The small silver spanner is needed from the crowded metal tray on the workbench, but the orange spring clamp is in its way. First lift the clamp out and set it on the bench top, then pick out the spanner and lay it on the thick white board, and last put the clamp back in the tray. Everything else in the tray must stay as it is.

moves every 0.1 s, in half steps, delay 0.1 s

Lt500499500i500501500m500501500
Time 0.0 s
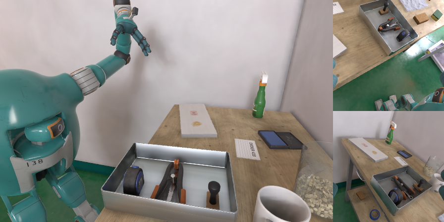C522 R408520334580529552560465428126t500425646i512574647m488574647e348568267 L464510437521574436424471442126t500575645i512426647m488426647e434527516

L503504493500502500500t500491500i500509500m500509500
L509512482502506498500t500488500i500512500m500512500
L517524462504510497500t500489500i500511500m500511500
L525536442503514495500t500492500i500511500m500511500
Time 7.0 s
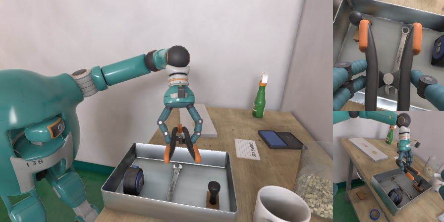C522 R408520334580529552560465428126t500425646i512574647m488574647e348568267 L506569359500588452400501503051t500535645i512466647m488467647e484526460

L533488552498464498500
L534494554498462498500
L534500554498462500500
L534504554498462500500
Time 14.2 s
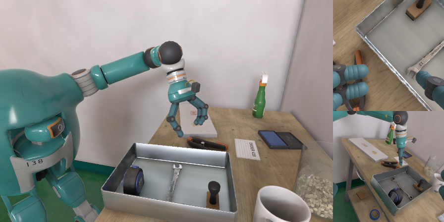C522 R408520334580529552560465428126t500425646i512574647m488574647e348568267 L515569372523593472413507450054t500541642i512470631m488470631e484524461

L473508457515530505500t500490491i500505499m500505499
L475510456516530507500t500492496m500503500
L475514458516532507500t500494499i500502500
L475520460515532505500t500495500
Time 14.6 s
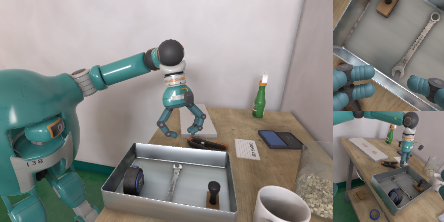C522 R408520334580529552559465428126t500425646i512574647m488574647e348568267 L508570362512597479404506474034t500529629i512477630m488478630e486524447

L478526462513530505500t500496500
L480530463514530507500t500497500
L481536469516532507500
L484542473515532505500
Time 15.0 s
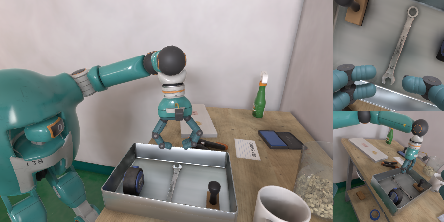C522 R408520334580529552559465428126t500425646i512574647m488574647e348568267 L503575354503599488400503498028t500524630i512478631m488479631e486526434

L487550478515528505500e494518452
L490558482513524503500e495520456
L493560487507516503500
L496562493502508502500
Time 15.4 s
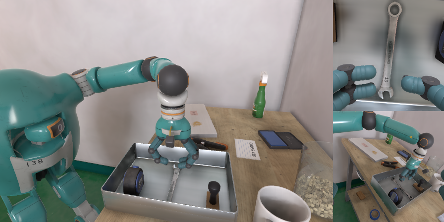C522 R408520334580529552560465428126t500425646i512574647m488574647e348568267 L500586349498600499402498520027t500523629i512478631m488479631e485531423

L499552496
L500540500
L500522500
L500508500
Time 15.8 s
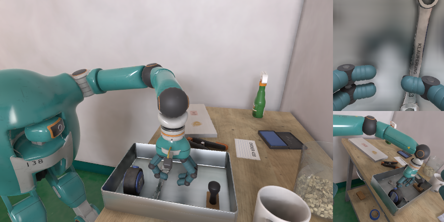C522 R408520334580529552560465428126t500425646i512574647m488574647e348568267 L499598348497600500403497523027t500523629i512478631m488479631e485536421

hold
L500500500
hold
L497498505500502500500
L490494512500506500500
L479494515500512500500
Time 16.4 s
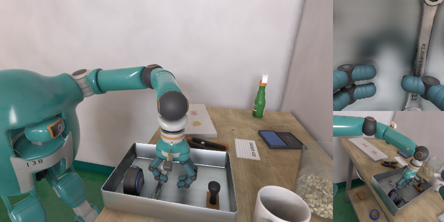C522 R408520334580529552560465428126t500425646i512574647m488574647e348568267 L499599349497600500403497524027t500523629i512478631m488479631e486537422

L466500511500516500500
L465506507500516500500
L472506502500514500500
L482504500
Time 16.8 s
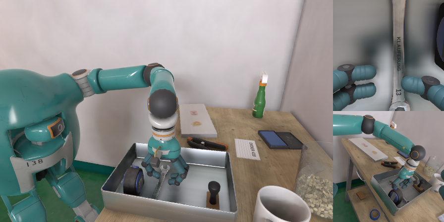C522 R408520334580529552560465428126t500425646i512574647m488574647e348568267 L493598351498600500406498534027t500523629i512478631m488479631e486536425

hold
hold
hold
L500504500
L498506500
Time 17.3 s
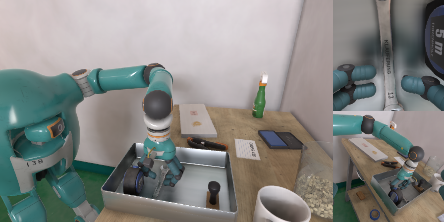C522 R408520334580529552560465428126t500425646i512574647m488574647e348568267 L491599351498600500407498537027t500523629i512478631m488479631e487536425

L498510500
L498510500
L500512500
L500512500
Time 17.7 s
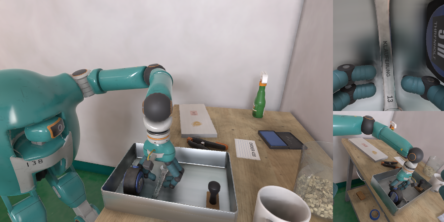C522 R408520334580529552560465428126t500425646i512574647m488574647e348568267 L490601351497600500407497537027t500523629i512478631m488479631e487537425

L500512500
L500500500
hold
hold
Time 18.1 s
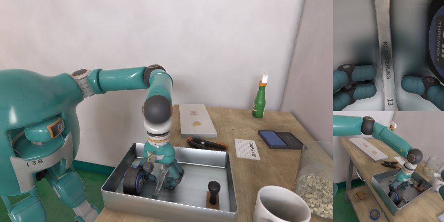C522 R408520334580529552560465428126t500425646i512574647m488574647e348568267 L490602351498600501407498537027t500523629i512479630m488479630e487538425

hold
Lm500499500
hold
Lt500497500i500504500m500504500
Lt500495500i500505500
Li500505500m500505500
Lt500496500i500505500m500505500
Li500505500m500505500
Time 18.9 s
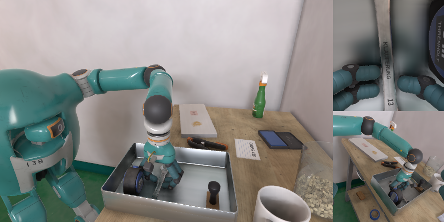C522 R408520334580529552560465428126t500425646i512574647m488574647e348568267 L490602351498600500407498537019t500519629i512483630m488483630e487538425

Lt500497500i500505500m500505500
Lt500497500i500505500m500505500
Lt500501500i500499500m500505500
Li500499500m500505501
